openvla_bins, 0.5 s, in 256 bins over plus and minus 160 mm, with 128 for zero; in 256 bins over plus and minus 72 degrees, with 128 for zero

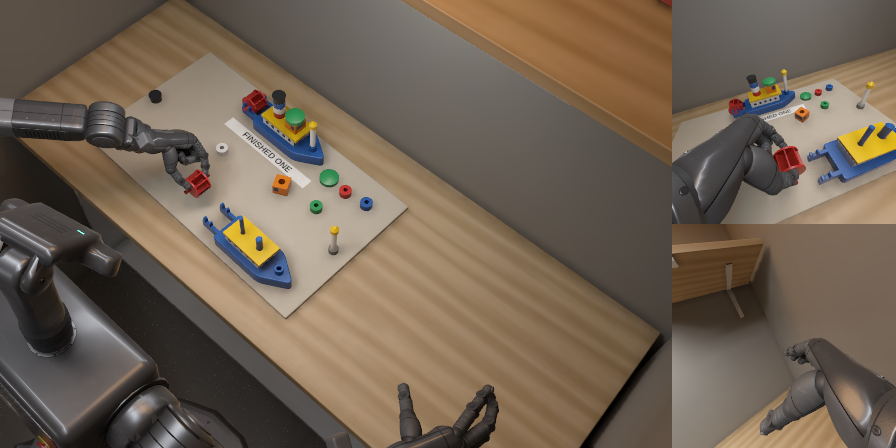R 149 232 1041, 28 -58 77, 93 -2 -36, 96, tips 15 -12 123, 21 106 124, 4 106 125, -13 107 122, -28 104 102. L -290 -98 1575, 31 75 58, -69 60 -40, 20, tips 16 -21 124, 15 -68 126, 6 -45 63, -10 -43 56, -22 -42 51. Base. Camera 1405, 3 -53 -85

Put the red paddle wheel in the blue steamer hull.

129 128 128 128 128 128 255 128 128 128 128 128 128 128 128 128 128 128 128 128 128 128 156 159 120 128 129 128 12 128 128 128 128 128 128 128 128 128 128 128 128 128 128 128 128 128 128
